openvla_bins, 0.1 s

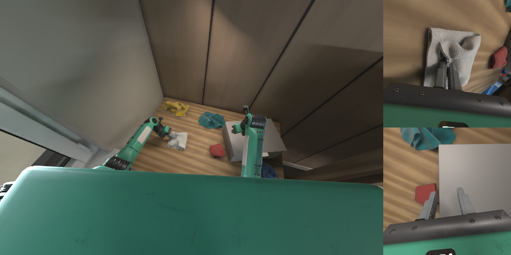R 277 18 780, -5 22 98, 97 -23 10, 40. L -141 75 976, 63 50 59, 75 -22 -62, 5. Base. Head 3 58. Camera 1702, 0 -53 -85

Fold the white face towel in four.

128 128 128 128 128 128 93 126 127 127 128 128 128 0 128 128 128 128 128
